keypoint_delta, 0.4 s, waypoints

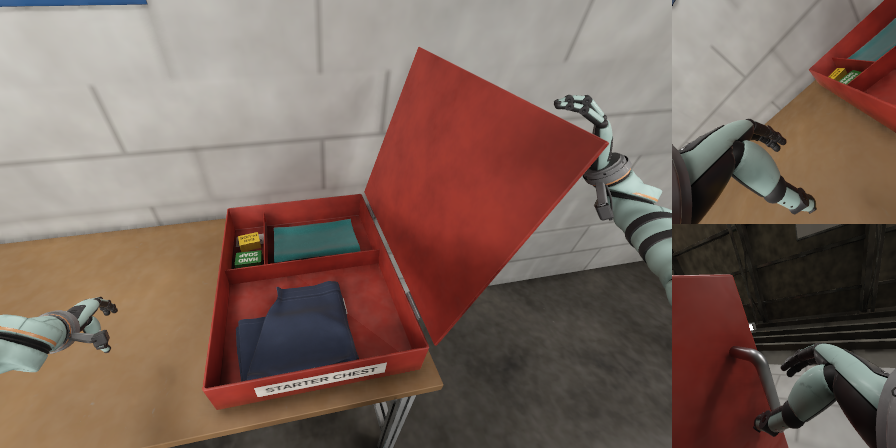R 374 213 509, -91 -7 40, 9 -100 1, 63, tips 13 1 104, 17 77 105, 4 77 105. L -464 560 330, 0 99 14, 35 13 -93, 71, tips 12 3 105, 18 -81 105, 3 -81 105. Base. Head -11 40. Camera 1573, 0 65 76, 100 0 0

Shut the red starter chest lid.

R465497514501505501501496501t500500500 L500500500501501496498500504t500500500i500500500m500500500 B500500500
